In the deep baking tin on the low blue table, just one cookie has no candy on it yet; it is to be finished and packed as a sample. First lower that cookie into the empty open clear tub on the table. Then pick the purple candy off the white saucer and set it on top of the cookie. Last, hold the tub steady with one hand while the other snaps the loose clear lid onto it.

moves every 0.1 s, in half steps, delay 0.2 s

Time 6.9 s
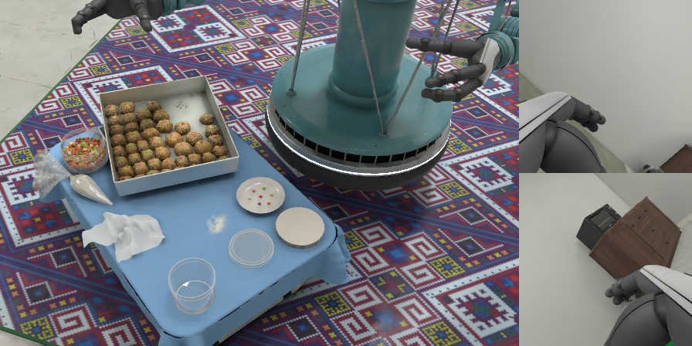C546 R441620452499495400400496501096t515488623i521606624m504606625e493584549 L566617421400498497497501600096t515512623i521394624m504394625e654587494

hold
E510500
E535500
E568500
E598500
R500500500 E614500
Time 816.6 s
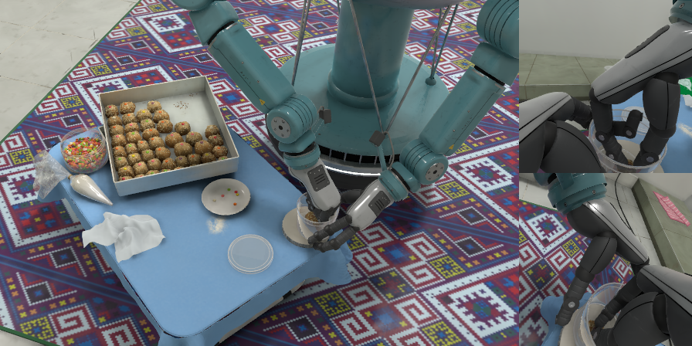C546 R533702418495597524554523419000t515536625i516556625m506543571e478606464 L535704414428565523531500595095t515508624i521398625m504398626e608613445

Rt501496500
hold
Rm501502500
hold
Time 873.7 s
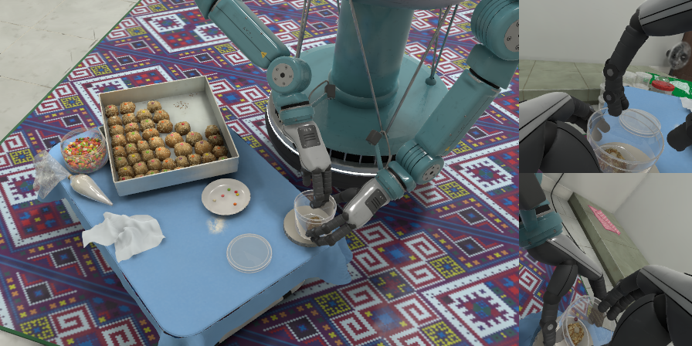C546 R530689420503599490529490405045t515517624i521577626m504577626e474611493 L534704415427565520531506595068t515494625i521411626m504412625e606613443

hold
hold
hold
hold
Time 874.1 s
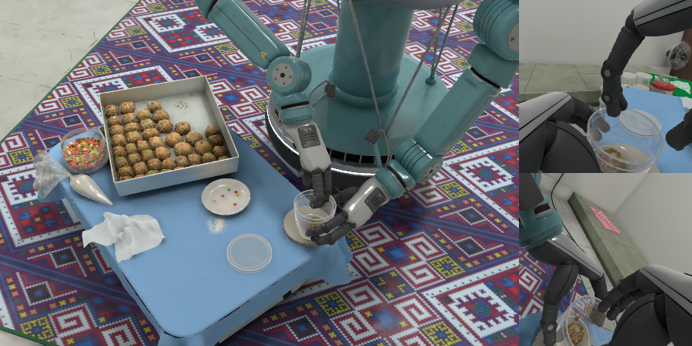C546 R530689420503599490529490405045t515517624i521577626m504577626e474611493 L534704415427566519531507595068t515494625i521411626m504412625e606613444

hold
hold
hold
hold
hold
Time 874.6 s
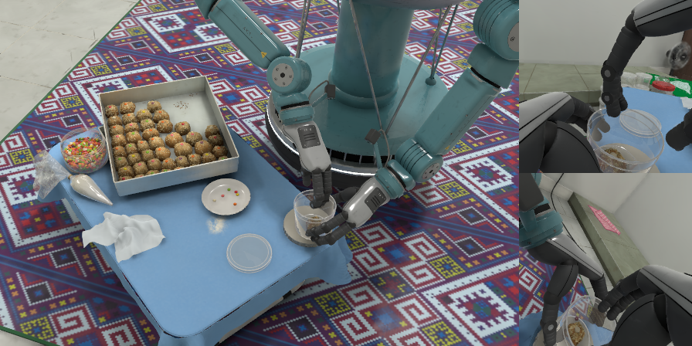C546 R530689420503599490529490405045t515517624i521577626m504577626e474611493 L534704415427566519531507595068t515494625i521411626m504412625e606613444

hold
hold
hold
hold
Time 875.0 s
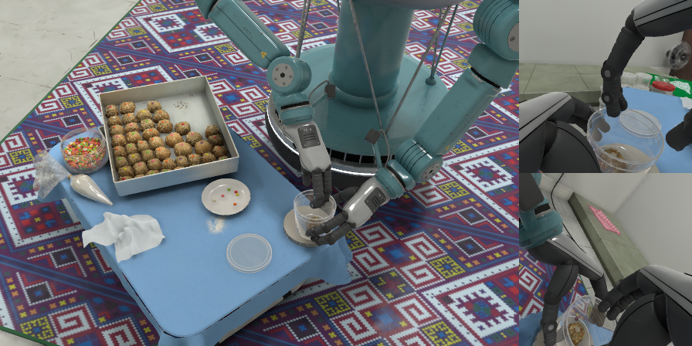C546 R530689420503599490529490405045t515517624i521577626m504577626e474611493 L534704415427566519531507595068t515494625i521411626m504412625e606613444

hold
hold
hold
hold
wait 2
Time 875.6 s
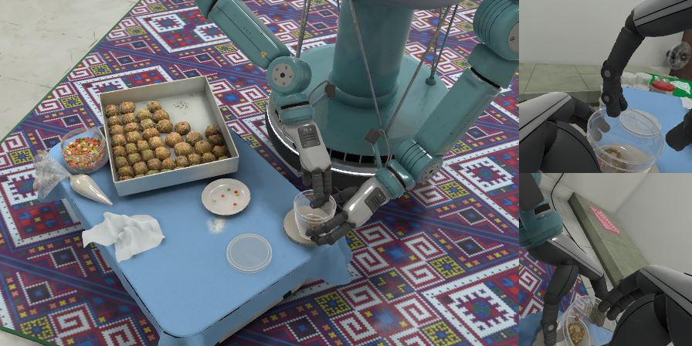C546 R530689420503599490529490405045t515517624i521577626m504577626e474611493 L534704415427566519531507595068t515494625i521411626m504412625e606613444

hold
hold
hold
hold
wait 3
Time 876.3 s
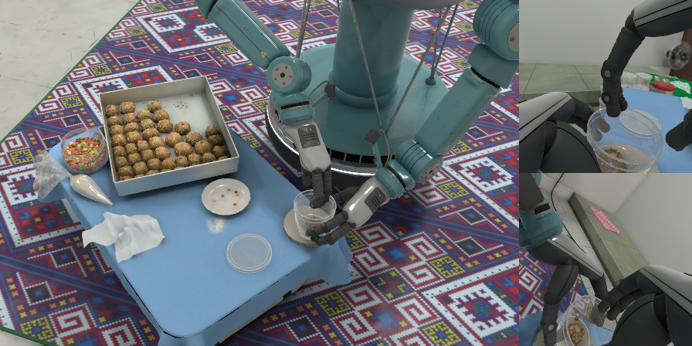C546 R530689420503599490529490405045t515517624i521577626m504577626e474611493 L534704415427566519531507595068t515494625i521411626m504412625e606613444

hold
hold
hold
L500500503
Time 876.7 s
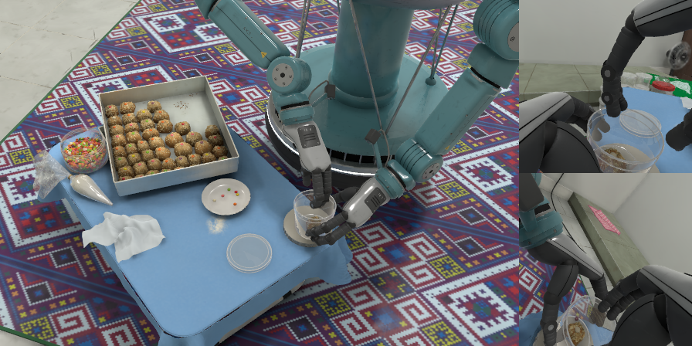C546 R530689420503599490529490405045t515517624i521577626m504577626e474611493 L534704415427566519531507595068t515494625i521411626m504412625e606613444

R500502503 L500498503502500499500
R498502504497500500500 L498498507504500499500
R498500507 L496498508506500501500
R496500508e492496506 L492500513506500501500
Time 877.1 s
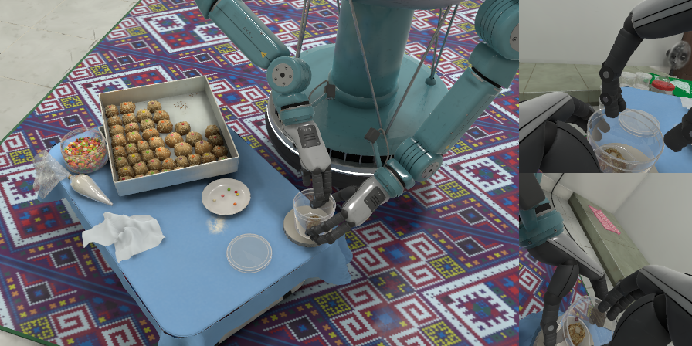C546 R530689420503599489529489405045t515517624i521577626m504577626e474611494 L534703415427566520531506595068t515494625i521411626m504412625e608613444

R494500509499500498500e492496506 L492500516506500501500
R493502510497500500500e495498511 L491500519506500501500
R494502512497500500500 L493502518
R495500511497500500500 L493504515503500500500
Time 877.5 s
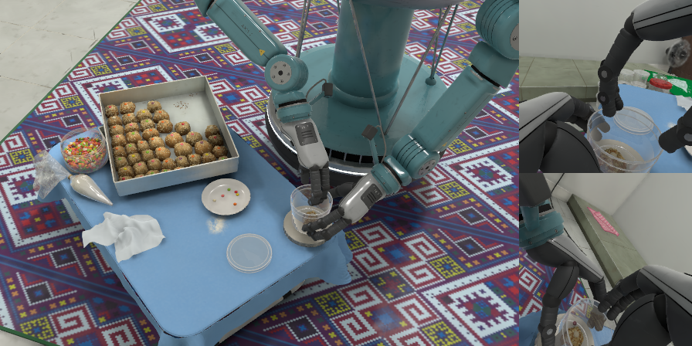C546 R529689422504599488529488405045t515517624i521577626m504577626e473610495 L532703419427564523531502595068t515494625i521411626m504412625e608613445

R495500511 L495502511
R495502511497500500500 L496502505
R496502508 Li500506500m499501500
R497502510499500498500 L499502498
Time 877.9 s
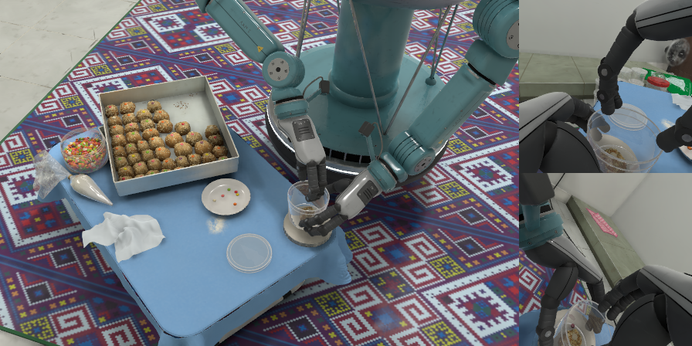C546 R528689424504599486529486405045t515517624i521577626m504577626e473610498 L531704421427564523531501595068t515494625i521411626m504412625e606613446

R496500508499500498500
R496500505
hold
hold
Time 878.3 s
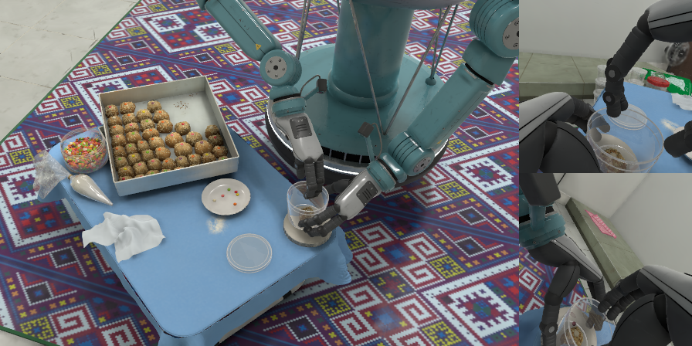C546 R527689426505599485529485405045t515517624i521577626m504577626e472609500 L531704421427564523531501595068t515494625i522411625m504412625e605613446

Lt500497500i500503500
Lt500501500i500501500m501500500
Li500499500m500499500
Lt500501500i500498500m500498500
